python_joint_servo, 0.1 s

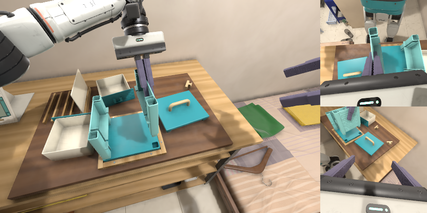R joints 21 65 20 113 -75 98 -24, 419 -328 265, 40 58 -71, 82 -57 0, 128. L joints 97 9 -87 55 -55 110 -108, 443 25 204, -52 -17 -84, -31 95 0, 2. Torso joints 298. Base. Camera 149 -1 486, 67 -1 -74, -1 -100 0
right.servo_j([0.361, 1.132, 0.355, 1.973, -1.314, 1.702, -0.422])
right.gripper.move(0.128)
left.servo_j([1.695, 0.160, -1.520, 0.964, -0.961, 1.916, -1.880])
left.gripper.move(0.002)
torso.move(0.298)
base.move(0.000, 0.000, 0.000)

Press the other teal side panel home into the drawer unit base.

right.servo_j([0.362, 1.132, 0.354, 1.974, -1.313, 1.701, -0.421])
left.servo_j([1.698, 0.128, -1.585, 0.973, -0.943, 1.886, -1.952])
left.gripper.move(0.000)
